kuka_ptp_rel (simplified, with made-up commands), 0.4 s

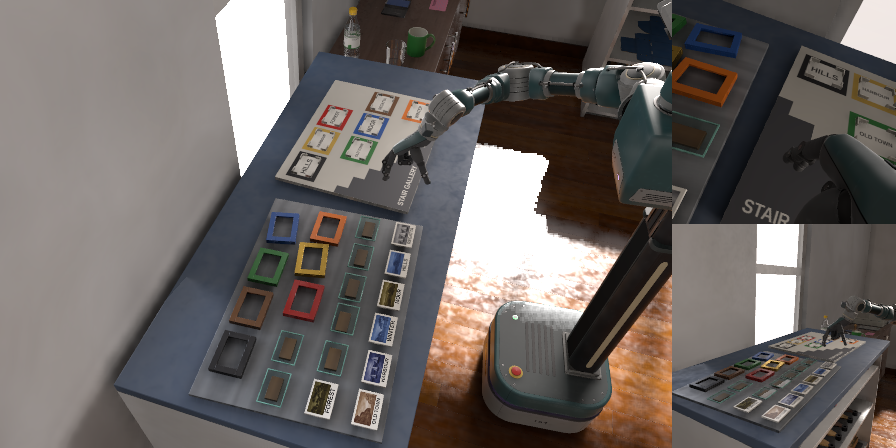R joints 63 32 -64 97 50 -80 76, 593 -18 87, -15 35 -93, 95 -20 -23, 96, tips 15 -12 123, 23 106 124, 6 106 125, -10 40 66, -21 39 60. Torso joints 714. Base. Camera 574 1099 1144, 12 -65 -75, -98 -20 1

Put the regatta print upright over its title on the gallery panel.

PTP_REL {A1 10.03, A2 -12.20, A3 -11.23, A4 -4.52, A5 -2.18, A6 -4.28, A7 2.85}
